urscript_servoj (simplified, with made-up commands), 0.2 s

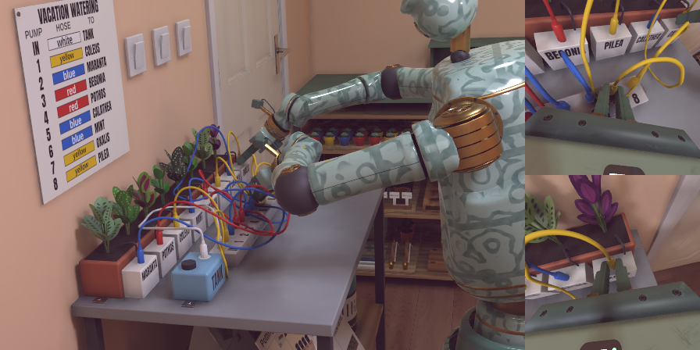R joints 95 57 -90 94 59 -56 -107, 705 -344 76, 75 -3 -66, -4 -100 0, 12. L joints 87 9 -88 93 51 -74 -96, 598 -107 50, 64 -40 -66, -53 -85 1, 12. Torso joints 194. Base. Camera 106 1557 632, 26 -92 -29, -96 -26 -6
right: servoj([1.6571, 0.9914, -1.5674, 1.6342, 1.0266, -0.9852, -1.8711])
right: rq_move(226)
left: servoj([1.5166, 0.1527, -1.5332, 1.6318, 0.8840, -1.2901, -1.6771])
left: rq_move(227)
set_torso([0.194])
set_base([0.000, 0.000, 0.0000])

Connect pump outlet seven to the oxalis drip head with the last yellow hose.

right: servoj([1.6431, 0.9782, -1.5745, 1.6088, 1.0310, -0.9662, -1.8856])
right: rq_move(254)
left: servoj([1.5074, 0.1438, -1.5424, 1.6041, 0.8888, -1.2745, -1.6906])
left: rq_move(254)
set_torso([0.193])
set_base([0.000, 0.000, 0.0003])
